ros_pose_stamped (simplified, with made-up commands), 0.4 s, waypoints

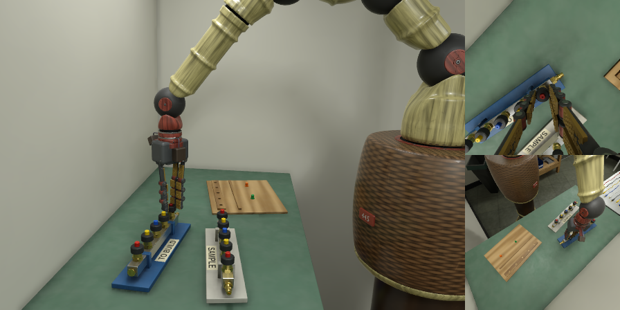R 651 -264 936, 0 0 -100, -85 -53 0, 27. Base. Camera 771 769 1333, -27 -93 -24, -96 27 3
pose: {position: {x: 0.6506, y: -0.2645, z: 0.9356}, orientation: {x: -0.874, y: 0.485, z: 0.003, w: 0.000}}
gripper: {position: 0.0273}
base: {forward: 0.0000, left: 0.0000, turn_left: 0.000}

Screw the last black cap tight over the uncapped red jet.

pose: {position: {x: 0.6503, y: -0.2656, z: 0.9346}, orientation: {x: -0.581, y: 0.814, z: 0.003, w: -0.004}}
gripper: {position: 0.0216}
base: {forward: 0.0000, left: -0.0002, turn_left: 0.000}
